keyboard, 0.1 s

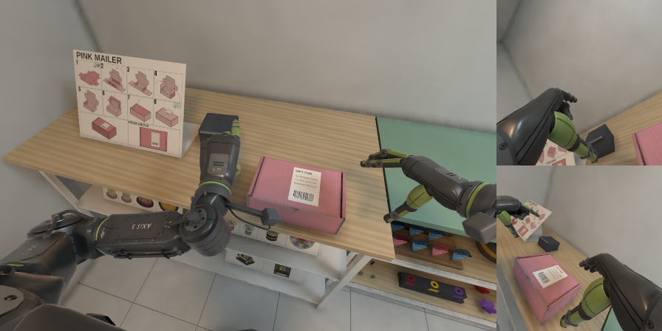R 265 380 288, -38 87 31, -21 -41 89, 96, tips 15 -12 123, 21 105 124, 4 106 125, -13 107 121, -28 104 102. L -32 364 393, 7 57 82, -6 82 -57, 72, tips 15 12 123, 15 -105 124, 7 -43 74, -10 -40 66, -22 -39 60. Base. Head 16 47. Camera 572, 0 73 68, 100 0 0

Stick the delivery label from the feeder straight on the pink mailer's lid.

R> d12 r6 s2 k1 x1 L> x1
